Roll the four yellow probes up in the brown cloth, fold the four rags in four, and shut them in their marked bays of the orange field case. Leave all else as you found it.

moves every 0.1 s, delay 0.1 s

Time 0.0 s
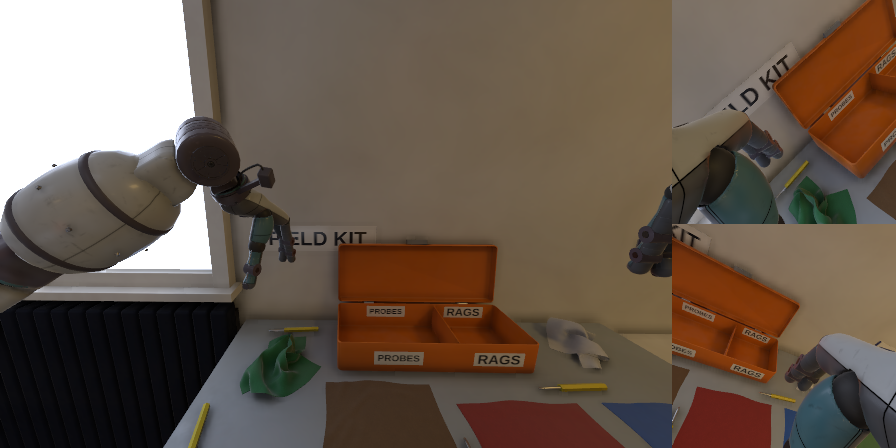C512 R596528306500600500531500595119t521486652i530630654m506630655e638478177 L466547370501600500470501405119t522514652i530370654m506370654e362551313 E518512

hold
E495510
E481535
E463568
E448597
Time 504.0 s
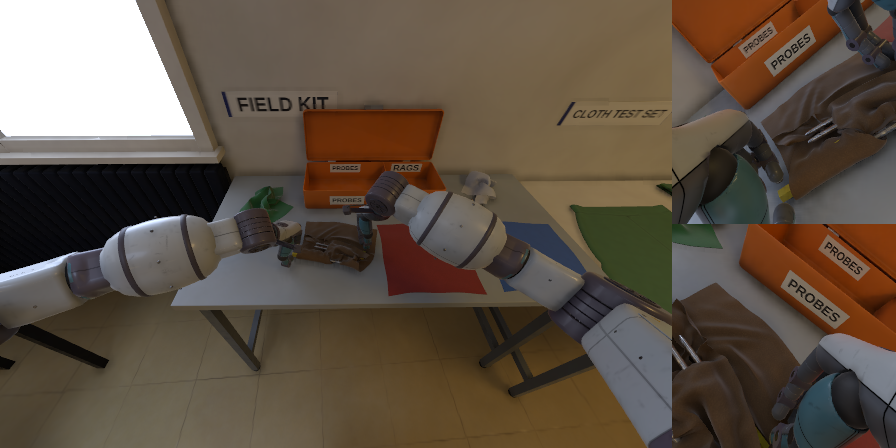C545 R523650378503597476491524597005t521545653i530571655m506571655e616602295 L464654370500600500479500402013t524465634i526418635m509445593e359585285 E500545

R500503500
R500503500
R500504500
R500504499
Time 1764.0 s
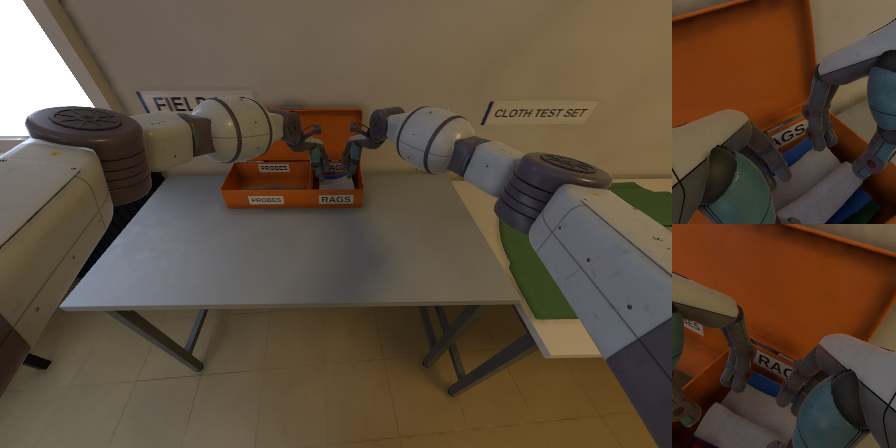C545 R509625448470595487482508598039t521528653i530588655m506588655e585562328 L487627446530594487484492402041t521473653i530411655m506411655e412546330 E500545

R499506502 L501506502
R499506502 L501506501e504500501
R499506502 L501506502
R499506502 L501505502t500501500m500499500
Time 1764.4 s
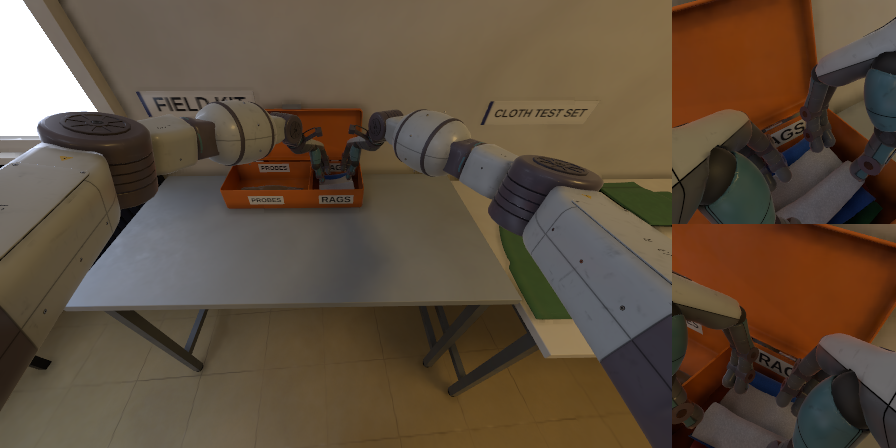C545 R509627449470595487482508598039t521528653i530588655m506588655e583563328 L487629447530594487484492402041t521473653i530411655m506411655e414547330 E500545

R499505502 L501506501
R500505502 L501506501
R499505501 L501506501
R499506501 L501506501
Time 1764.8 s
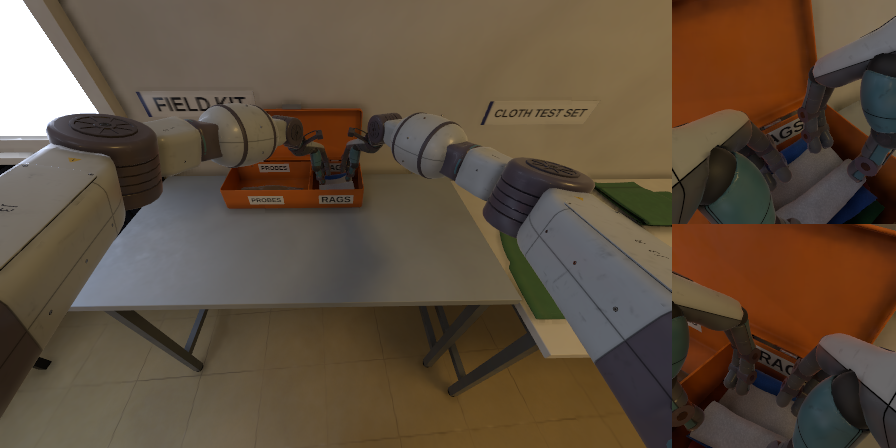C545 R508630449470595487482508598039t521528653i530588655m506588655e581565329 L488631448530594487484492402042t521473653i530411655m506410655e415548331 E500545

R499506501 L500506501
R499506502 L500506501
R499506501 L500506501
R500506501 L501506501
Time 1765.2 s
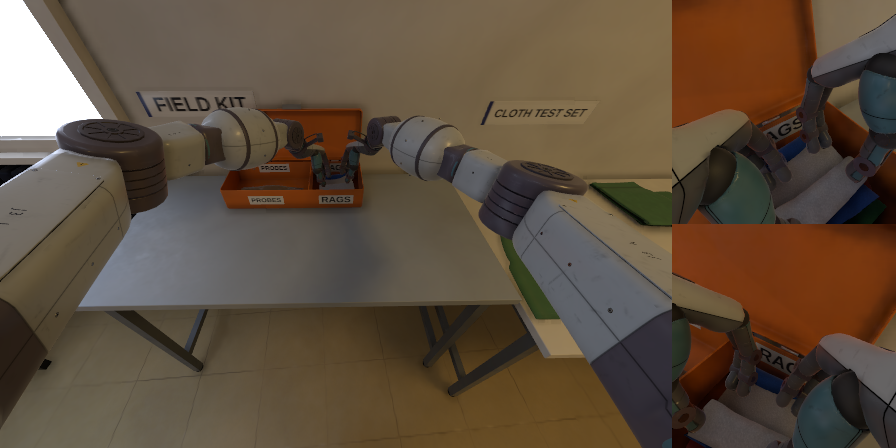C545 R508632450470595487482508598039t521528653i530588655m506588655e580566329 L488634448530594487484492402042t521473653i530411655m506410655e416550331 E500545

R501507500 L501507500
R500506500e498499500 L501507500
R500506500 L500506500
R500503501 L500503500
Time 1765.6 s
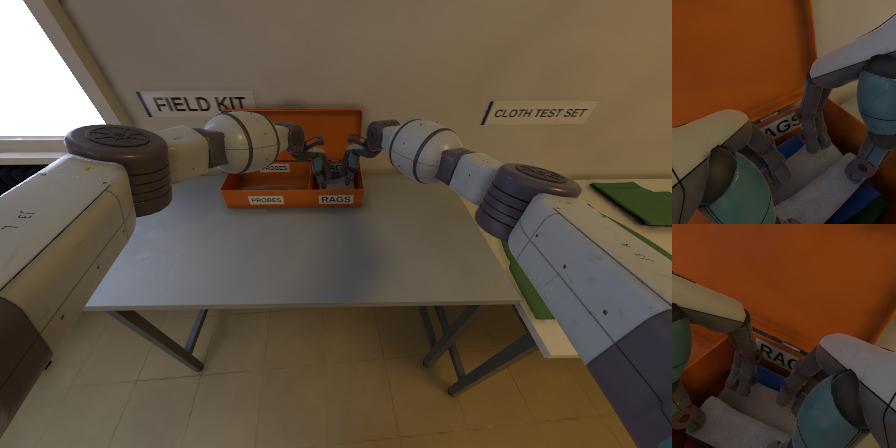C545 R508635450470595487482508598039t521528653i530588655m506588655e579567329 L488637448530595487484492402042t521473653i530411655m506410655e417553331 E500545

hold
hold
R500499500
hold
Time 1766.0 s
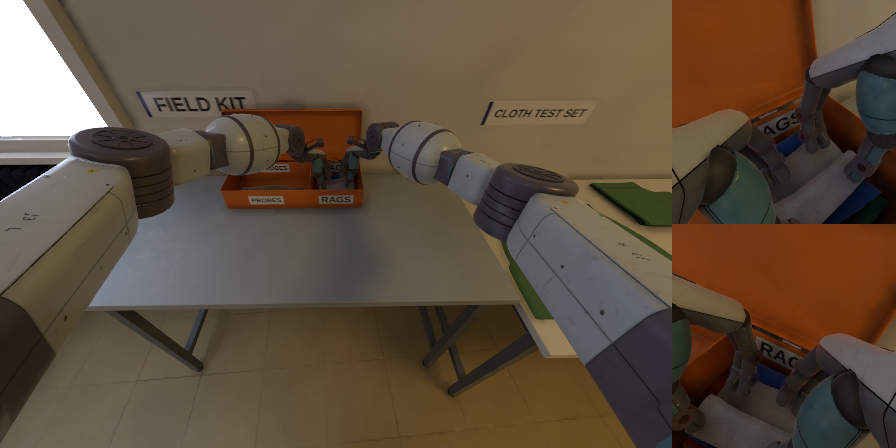C545 R508636450470595487482508598039t521528653i530588655m506588655e578567329 L488638448530595487484492402042t521473653i530411655m506410655e417553331 E500545

R500501500 L500501500
R500502500 L500503500
R500504500500500499500 L500504500
R500505500 L500504500
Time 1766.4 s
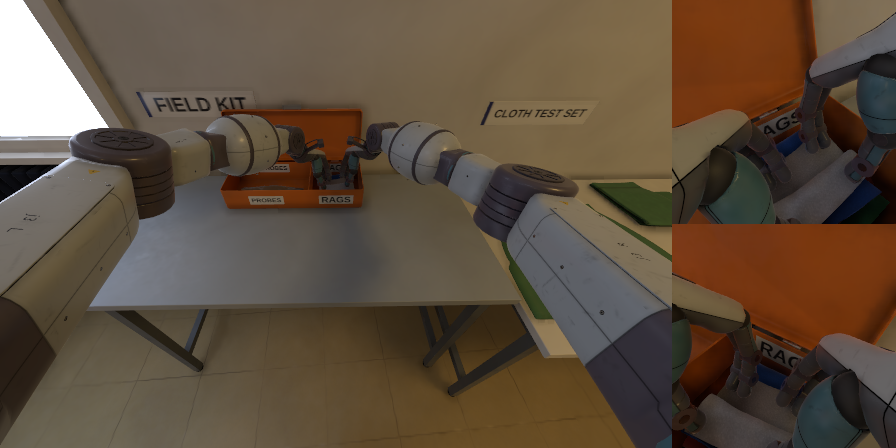C545 R508637450471595487482508598039t521528653i530588655m506588655e578567329 L488639448530595487484492402042t521473653i530411655m506410655e418554331 E500545

R500504500 L500503501501500500500
R500504500 L500504500
R500504500 L500504500
R500504500 L500505500
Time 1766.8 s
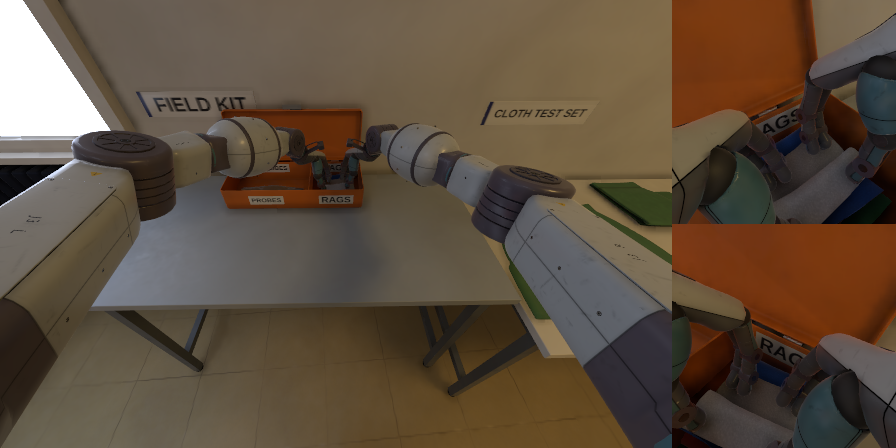C545 R508638450471595487482508598039t521528653i530588655m506588655e577568329 L488640448530595488484493402042t521473653i530411655m506410655e418554331 E500545

R499503500
hold
L500500500
hold
hold
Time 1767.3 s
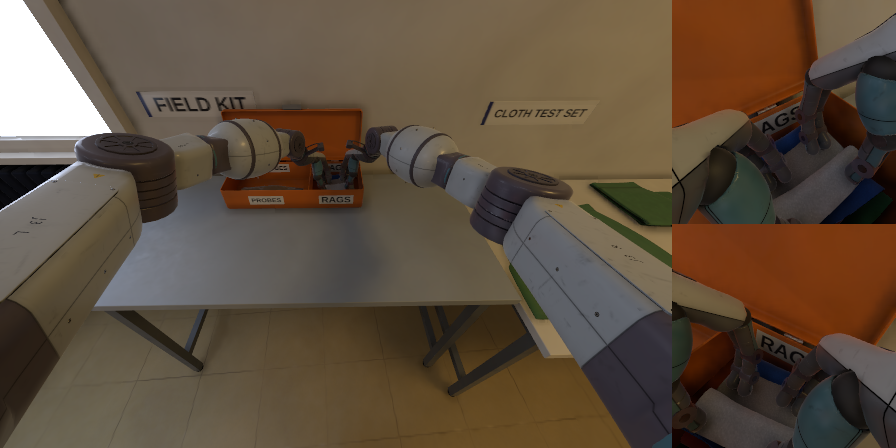C545 R508639450471595487482508598039t521528653i530588655m506588655e577569329 L488641449530595488484493402042t521473653i530411655m506410655e418555331 E500545

R500501500
R500502500 L500502500
R500503500 L500503500500500501500
R500503500 L500503500
R500504500 L500502500
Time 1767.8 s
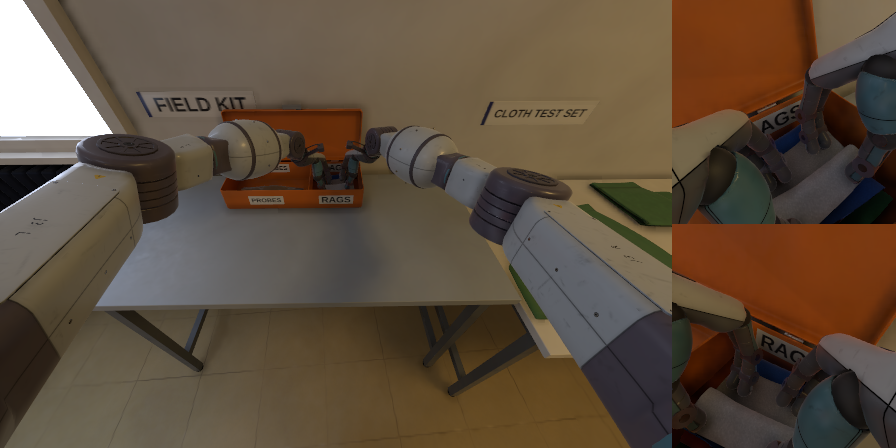C545 R508640450471595487482508598039t521528653i530588655m506588655e577569329 L488642448529595488484493402042t521473653i530411655m506410655e419556331 E500545

R501504500 L500503500
R500503500500500501500 L500503500
hold
hold
